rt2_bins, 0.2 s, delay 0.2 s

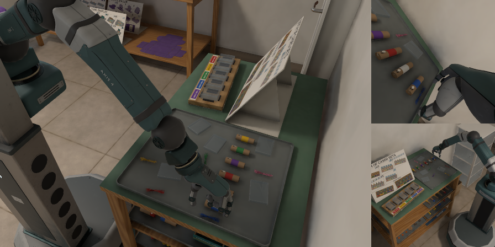R -76 -686 54, -17 0 -98, 2 -100 0, 48, tips 15 4 124, 15 89 125, 6 44 74. Base. Camera -452 -772 694, 68 28 -68, 38 -93 0

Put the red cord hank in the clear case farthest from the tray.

0 128 128 119 128 128 128 129 128 128 128 128 128 128 128 128 128 128 128 128
